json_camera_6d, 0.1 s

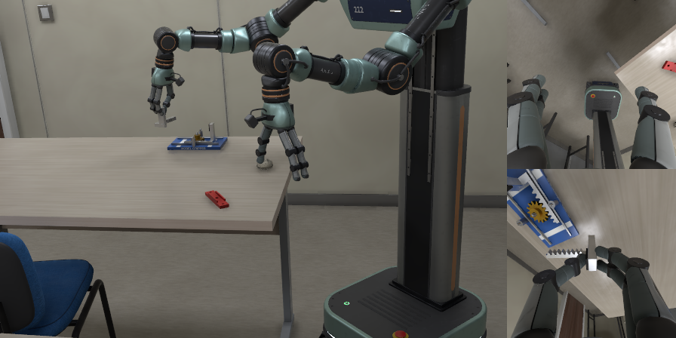R -305 -198 1984, -12 89 43, -52 31 -79, 9, tips 0 -14 145, 12 13 146, -12 12 147. L 58 -9 1332, 7 94 33, -57 -24 79, 126, tips 0 75 145, 12 -74 147, -12 -74 147. Base. Camera 1366, -6 -94 -33
{"right": {"position": [-0.305, -0.198, 1.984], "rotation": [0.844, 0.324, -0.428, -0.522, 0.312, -0.794], "gripper": 0.009, "thumb": [0.000, -0.014, 0.145], "index": [0.012, 0.013, 0.146], "middle": [-0.012, 0.012, 0.147]}, "left": {"position": [0.058, -0.009, 1.332], "rotation": [-0.819, 0.240, -0.521, -0.570, -0.237, 0.787], "gripper": 0.126, "thumb": [0.000, 0.075, 0.145], "index": [0.012, -0.074, 0.147], "middle": [-0.012, -0.074, 0.147]}, "base": [0.000, 0.000, 0.000]}

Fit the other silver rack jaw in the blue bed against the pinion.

{"right": {"position": [-0.305, -0.199, 1.981], "rotation": [0.844, 0.326, -0.426, -0.522, 0.316, -0.792], "gripper": 0.000, "thumb": [0.000, 0.005, 0.136], "index": [0.012, 0.000, 0.141], "middle": [-0.012, -0.002, 0.140]}, "left": {"position": [0.059, -0.008, 1.331], "rotation": [-0.819, 0.240, -0.521, -0.570, -0.240, 0.786], "gripper": 0.126, "thumb": [0.000, 0.075, 0.145], "index": [0.012, -0.074, 0.147], "middle": [-0.012, -0.074, 0.147]}, "base": [-0.002, -0.001, -0.013]}
